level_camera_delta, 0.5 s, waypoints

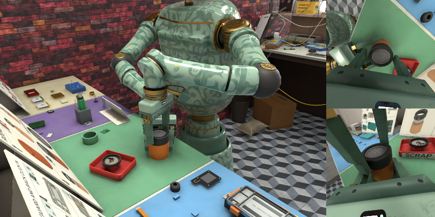R -28 447 687, -3 27 -96, -100 1 4, 63. L -28 403 688, 0 100 0, -54 0 -84, 75. Base. Camera 478, -1 42 91, 100 3 0

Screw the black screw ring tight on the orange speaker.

R500500500501500501490 L500500499499389501500 B500500500
